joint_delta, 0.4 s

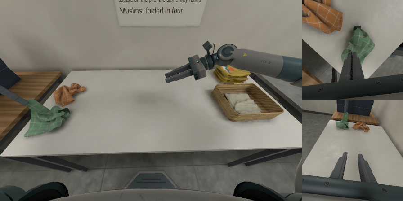R joints 93 55 -94 110 -42 41 -55, 574 -86 250, 4 88 -47, 100 -4 0, 33. L joints 111 81 -110 72 110 -97 -39, 485 671 159, -3 -31 -95, -50 -82 28, 2. Torso joints 654. Base. Head 0 49. Camera 133 2 576, 66 0 -75, 0 -100 0

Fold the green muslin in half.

R501500500500500500501500 L608497534584451406467498 B500500500 E500499
